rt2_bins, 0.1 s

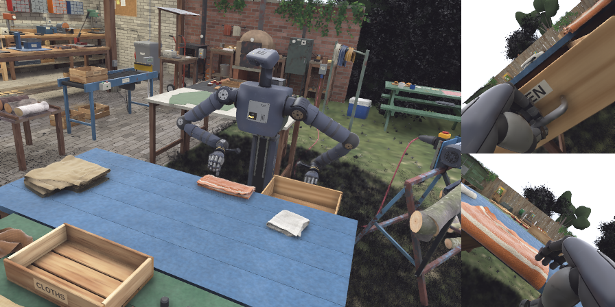R 380 -109 820, 64 17 -75, 72 19 66, 65, tips 15 7 125, 21 87 126, 4 87 125, -12 87 122, -27 87 110. L 88 338 705, 59 2 -81, -81 -1 -59, 0, tips 15 -37 123, 19 -51 124, 5 -50 125, -12 -53 121, -27 -53 108. Base. Camera 1912 585 1621, -86 -35 -38, -41 91 9

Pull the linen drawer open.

0 128 128 128 128 128 128 81 128 128 128 128 128 128 128 128 128 128 128 128 128 128 128 126 128 128 128 128 128 255 128 128 128 128 128 128 128 128 128 128 128 128 128 128 128 128 128 128
